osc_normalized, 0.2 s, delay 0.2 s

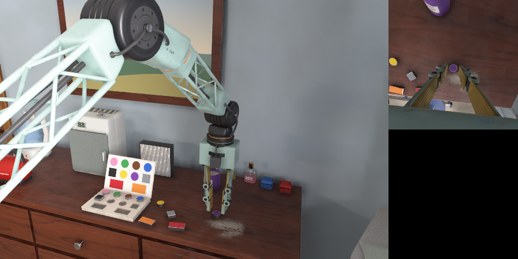R 935 -256 48, 0 1 -100, 0 -100 -1, 39. Camera 13 -477 660, 89 30 -33, 32 -95 1

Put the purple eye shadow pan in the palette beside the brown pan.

[0.000, -0.001, 0.000, 0.000, 0.000, 0.000, 0.55]
